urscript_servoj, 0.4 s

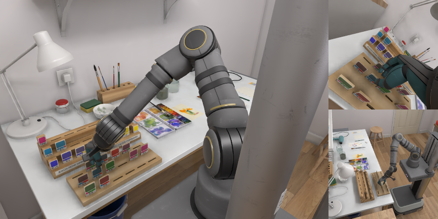R joints 35 50 60 126 -119 46 109, 461 126 84, 0 0 -100, 100 -1 0, 18, tips 13 24 104, 18 55 106, 3 55 105. Torso joints 562. Base. Camera -129 366 634, 64 -59 -49, -67 -75 2
servoj([0.6120, 0.8811, 1.0445, 2.2070, -2.0754, 0.8080, 1.8957])
rq_move(197)
set_thumb([0.013, 0.024, 0.104])
set_index([0.018, 0.055, 0.106])
set_middle([0.003, 0.055, 0.105])
set_torso([0.562])
set_base([0.000, 0.000, 0.0000])

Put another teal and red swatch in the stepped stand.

servoj([0.5680, 0.9614, 0.9811, 2.1803, -2.1733, 0.8310, 1.9491])
rq_move(247)
set_thumb([0.013, 0.031, 0.104])
set_index([0.018, 0.044, 0.106])
set_middle([0.003, 0.047, 0.105])
set_base([0.000, 0.000, -0.0006])
